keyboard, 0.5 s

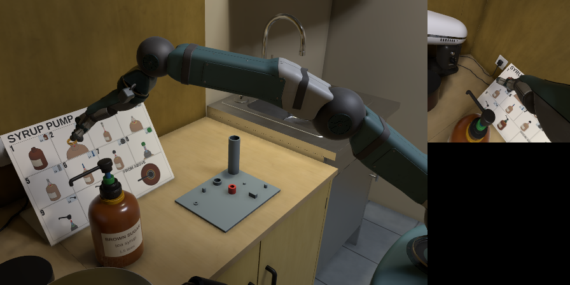R -234 407 716, -8 98 -17, -91 0 42, 21, tips 48 90 89, 18 129 111, 5 122 114. Camera 1500, 0 48 88, 100 0 0

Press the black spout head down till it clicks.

> z3 thumb 26 39 10 index 1 5 -4 middle 0 7 -2
